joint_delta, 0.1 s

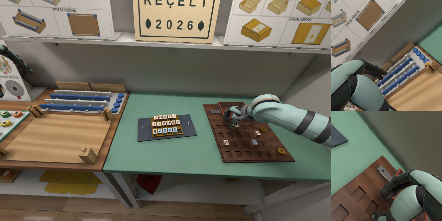R joints 45 82 -39 110 73 -67 70, 558 -361 55, 0 1 -100, 100 -7 0, 28, tips 12 19 104, 20 60 105, 5 60 105. L joints 104 94 -61 112 119 -97 75, 523 303 328, 0 0 -100, -100 0 0, 81, tips 13 10 103, 18 -89 104, 3 -90 105. Torso joints 187. Base. Camera 207 -12 508, 70 -11 -70, -13 -99 3

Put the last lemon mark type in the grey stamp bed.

R477531510469519542452501t500500500i500499500m500500500 B500500500
